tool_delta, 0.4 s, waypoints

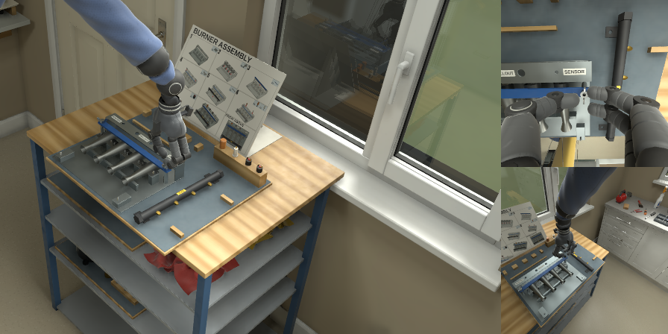R -114 1126 1413, 0 100 0, 68 0 -73, 12, tips 0 -19 159, 15 13 159, -15 16 160. Base. Camera 2131, 7 62 78, 99 -12 0

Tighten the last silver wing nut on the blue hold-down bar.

R498500519500500498490t500507499i500498501m500496500 B500500500
